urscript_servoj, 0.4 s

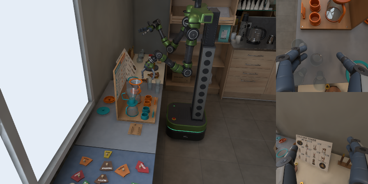R joints 23 22 127 82 -103 71, 596 -220 397, 85 40 -34, 42 -91 0, 126, tips 0 -75 146, 12 74 147, -12 74 147. L joints 14 -5 134 -7 -81 148, 448 389 145, 5 47 -88, 100 -10 1, 78, tips 0 48 146, 12 -48 147, -12 -47 147. Torso joints 573. Base. Camera 258 2173 1075, 13 -84 -52, -99 -15 -1
servoj([0.4032, 0.3820, 2.2170, 1.4277, -1.7935, 1.2402]) # right
rq_move(0) # right
set_thumb([0.000, -0.075, 0.146]) # right
set_index([0.012, 0.074, 0.147]) # right
set_middle([-0.012, 0.074, 0.147]) # right
servoj([0.2429, -0.0936, 2.3408, -0.1268, -1.4200, 2.5857]) # left
rq_move(97) # left
set_thumb([0.000, 0.048, 0.146]) # left
set_index([0.012, -0.048, 0.147]) # left
set_middle([-0.012, -0.047, 0.147]) # left
set_torso([0.573])
set_base([0.000, 0.000, 0.0000])

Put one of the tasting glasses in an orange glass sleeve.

servoj([0.4026, 0.3824, 2.2145, 1.4273, -1.7927, 1.2392]) # right
servoj([0.0422, -0.2148, 2.3490, -0.3082, -1.3358, 2.7622]) # left
rq_move(118) # left
set_thumb([0.000, 0.043, 0.146]) # left
set_index([0.012, -0.044, 0.147]) # left
set_middle([-0.012, -0.044, 0.147]) # left
set_base([0.000, 0.000, -0.0001])
